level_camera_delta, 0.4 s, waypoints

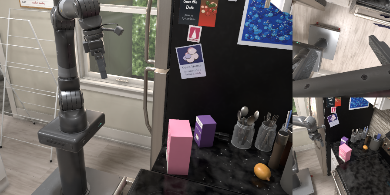R -148 320 877, 20 98 2, 18 -1 -98, 110. Camera 704, 1 44 90, 100 -3 0

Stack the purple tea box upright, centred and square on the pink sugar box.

R570520520485428487500
